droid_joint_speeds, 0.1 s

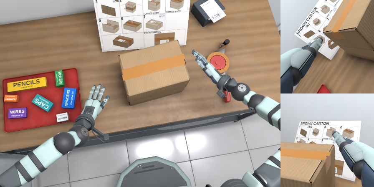R joints 115 66 28 105 -24 -7 -35, 543 -222 201, 18 82 -54, 97 -5 24, 24, tips 45 88 62, 22 120 82, 4 129 86, -15 121 82. L joints 119 62 62 134 46 26 -45, 462 174 209, 15 -10 -98, -93 32 -18, 25, tips 47 -87 62, 23 -120 82, 4 -129 86, -15 -122 82. Torso joints 782. Base. Camera 231 59 1222, 25 -5 -97, -18 -98 1

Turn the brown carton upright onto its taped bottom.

[-0.52, -0.06, 0.16, -0.09, -0.52, 0.12, 0.25, 0.70, 0.027, -0.012, 0.000, 0.000, 0.000, 0.000, 0.000, 0.000, 0.000, 0.000, 0.000, 0.000, -0.69, 0.26, -0.08, -0.06, -1.39, 0.32, -0.13, 0.69, 0.000, 0.000, 0.000, 0.000, 0.000, 0.000, 0.000, 0.000, 0.000, 0.000, 0.000, 0.000, 0.000, 0.000, 0.000, 0.00]
